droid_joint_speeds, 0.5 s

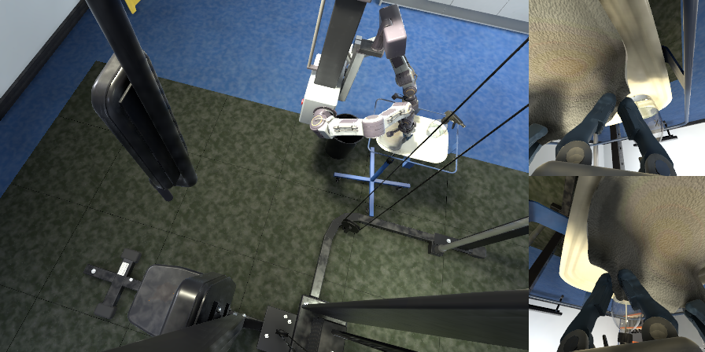R joints 133 16 57 94 54 -16 -56, 482 -86 207, 43 12 -90, -67 71 -22, 4. L joints 132 10 58 90 53 -17 -53, 482 53 207, 43 -12 -90, 67 71 22, 4. Torso joints 151. Base. Camera -40 -1083 1526, -9 39 -92, 96 28 3

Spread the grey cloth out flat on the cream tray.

[-0.37, -0.31, -0.23, -0.86, -0.18, -0.42, -0.31, 0.92, -0.38, -0.30, -0.27, -0.87, -0.19, -0.44, -0.32, 0.91, 0.000, 0.000, 0.000, 0.000]
